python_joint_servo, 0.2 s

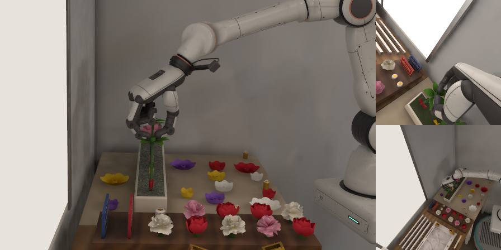R joints 11 13 96 8 41 -39, 704 -66 194, 1 0 -100, 99 10 1, 1, tips 24 49 155, 26 81 156, 9 62 97, -14 58 86, -31 57 78. Torso joints 430. Base. Camera 1030 1157 553, -32 -92 -24, -95 31 5
arm.servo_j([0.196, 0.233, 1.680, 0.133, 0.714, -0.687])
arm.gripper.move(0.001)
arm.move_thumb(0.024, 0.049, 0.155)
arm.move_index(0.026, 0.081, 0.156)
arm.move_middle(0.009, 0.062, 0.097)
arm.move_ring(-0.014, 0.058, 0.086)
arm.move_little(-0.031, 0.057, 0.078)
torso.move(0.430)
base.move(0.000, 0.000, 0.000)

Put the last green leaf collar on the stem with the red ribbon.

arm.servo_j([0.195, 0.240, 1.693, 0.148, 0.691, -0.691])
arm.gripper.move(0.000)
arm.move_thumb(0.025, 0.051, 0.154)
arm.move_index(0.026, 0.079, 0.155)
arm.move_middle(0.009, 0.062, 0.096)
arm.move_ring(-0.015, 0.058, 0.086)
arm.move_little(-0.030, 0.057, 0.078)
